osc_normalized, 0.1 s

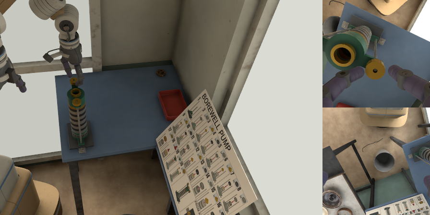R 339 -67 443, 0 0 -100, 0 100 0, 126, tips 0 -74 146, 0 74 147. L 369 250 259, 0 0 -100, -78 62 0, 32, tips 0 24 146, 0 -24 146. Base. Camera 717 -531 1080, -3 67 -75, 98 18 11

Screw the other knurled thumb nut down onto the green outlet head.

[0.000, 0.000, 0.000, 0.000, 0.000, 0.000, -1.00, 0.000, 0.000, 0.000, 0.000, 0.000, 0.000, -0.001, 0.000, -0.007, 0.000, 0.001, 0.166, 0.61, 0.000, -0.013, 0.003, 0.000, 0.013, 0.003, 0.000, 0.000, 0.000]
